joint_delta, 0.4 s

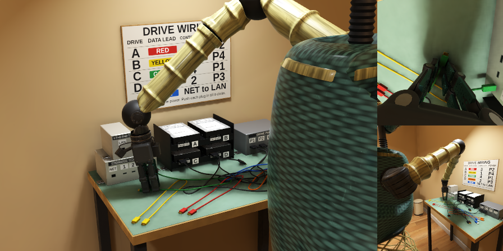R joints 119 -4 43 94 -51 -53 11, 677 138 22, -7 -11 -99, 84 -55 0, 20. Torso joints 597. Base. Camera -493 692 619, 82 -49 -30, -52 -85 -3

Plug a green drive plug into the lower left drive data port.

R505504498509502513516500 B500500500
